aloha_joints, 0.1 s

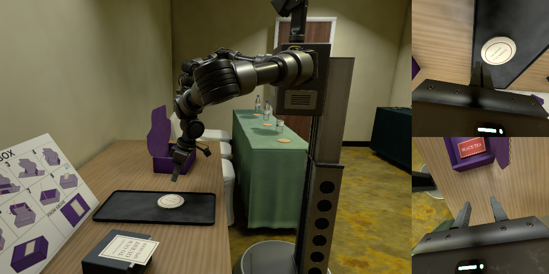R joints 103 31 -116 83 -60 23 -123, 597 -227 1027, -2 26 -97, 100 -1 -2, 44. L joints 83 52 -108 113 -61 -31 148, 499 349 903, 32 5 -95, -3 100 4, 2. Torso joints 820. Base. Camera 246 1196 1299, 15 -95 -26, -99 -16 1
[1.442, 0.901, -1.892, 1.973, -1.073, -0.537, 2.584, 0.02, 1.790, 0.534, -2.025, 1.450, -1.043, 0.397, -2.155, 0.40, 0.820, 0.000, 0.000, 0.000]

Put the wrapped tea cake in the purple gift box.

[1.439, 0.904, -1.892, 1.971, -1.072, -0.539, 2.587, 0.38, 1.790, 0.533, -2.025, 1.450, -1.043, 0.397, -2.156, 0.40, 0.820, 0.000, 0.000, 0.000]
